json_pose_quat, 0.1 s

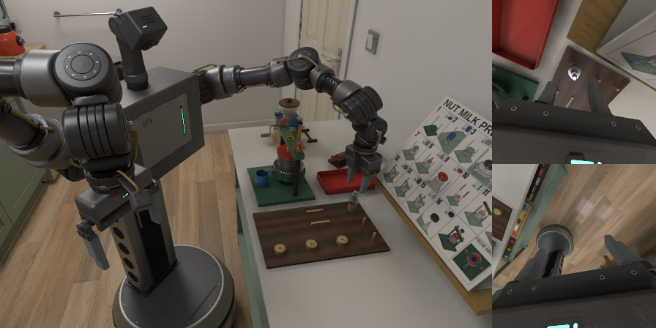R 423 -387 344, 0 0 -100, 0 -100 0, 110. L 661 268 115, 0 0 -100, 82 -57 0, 51. Base. Camera 810 -620 768, -44 70 -56, 85 53 -2
{"right": {"position": [0.423, -0.387, 0.344], "rotation": [0.000, 1.000, 0.000, 0.000], "gripper": 0.110}, "left": {"position": [0.661, 0.268, 0.115], "rotation": [0.000, 0.886, 0.464, 0.000], "gripper": 0.051}, "base": [0.000, 0.000, 0.000]}

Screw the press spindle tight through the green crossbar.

{"right": {"position": [0.423, -0.386, 0.344]}, "left": {"position": [0.662, 0.267, 0.099]}, "base": [0.000, 0.000, -0.001]}
